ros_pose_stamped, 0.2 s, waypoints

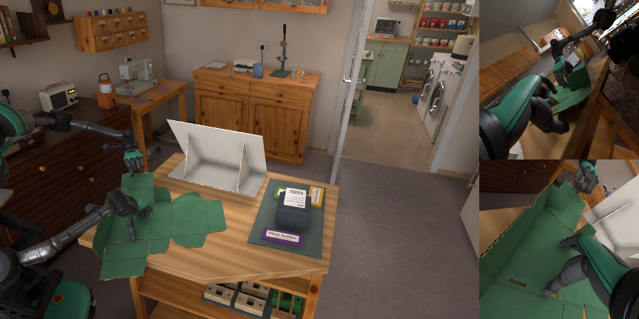R 559 -54 14, 10 4 -99, 3 100 4, 96, tips 15 -12 123, 21 106 124, 4 106 126, -13 107 122, -28 104 102. L 508 192 56, 19 -57 -80, -18 78 -59, 28, tips 16 -17 107, 16 -76 108, 6 -43 74, -10 -40 66, -22 -39 59. Base. Camera 801 -950 791, 11 86 -49, 99 -11 3
right_pose: {position: {x: 0.5591, y: -0.0544, z: 0.0140}, orientation: {x: 0.014, y: 0.998, z: 0.018, w: 0.052}}
right_gripper: {position: 0.0960}
right_thumb: {thumb_x: 0.0151, thumb_y: -0.0123, thumb_z: 0.1228}
right_index: {index_x: 0.0211, index_y: 0.1059, index_z: 0.1242}
right_middle: {middle_x: 0.0041, middle_y: 0.1064, middle_z: 0.1255}
right_ring: {ring_x: -0.0125, ring_y: 0.1067, ring_z: 0.1216}
right_little: {little_x: -0.0281, little_y: 0.1044, little_z: 0.1022}
left_pose: {position: {x: 0.5081, y: 0.1916, z: 0.0559}, orientation: {x: -0.115, y: 0.942, z: -0.308, w: 0.064}}
left_gripper: {position: 0.0277}
left_thumb: {thumb_x: 0.0159, thumb_y: -0.0172, thumb_z: 0.1065}
left_index: {index_x: 0.0164, index_y: -0.0764, index_z: 0.1076}
left_middle: {middle_x: 0.0064, middle_y: -0.0433, middle_z: 0.0744}
left_ring: {ring_x: -0.0097, ring_y: -0.0404, ring_z: 0.0658}
left_little: {little_x: -0.0215, little_y: -0.0389, little_z: 0.0595}
base: {forward: 0.0000, left: 0.0000, turn_left: 0.000}

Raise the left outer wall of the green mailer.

right_pose: {position: {x: 0.5601, y: -0.0553, z: -0.0118}, orientation: {x: 0.021, y: 0.999, z: 0.002, w: 0.042}}
right_gripper: {position: 0.0892}
right_thumb: {thumb_x: 0.0241, thumb_y: 0.0061, thumb_z: 0.1277}
right_index: {index_x: 0.0211, index_y: 0.1056, index_z: 0.1242}
right_middle: {middle_x: 0.0009, middle_y: 0.1002, middle_z: 0.1279}
right_ring: {ring_x: -0.0126, ring_y: 0.1067, ring_z: 0.1216}
left_pose: {position: {x: 0.5245, y: 0.1576, z: 0.0959}, orientation: {x: -0.115, y: 0.935, z: -0.329, w: 0.065}}
left_gripper: {position: 0.0267}
left_thumb: {thumb_x: 0.0168, thumb_y: -0.0173, thumb_z: 0.1065}
left_middle: {middle_x: 0.0064, middle_y: -0.0433, middle_z: 0.0741}
left_little: {little_x: -0.0212, little_y: -0.0392, little_z: 0.0587}
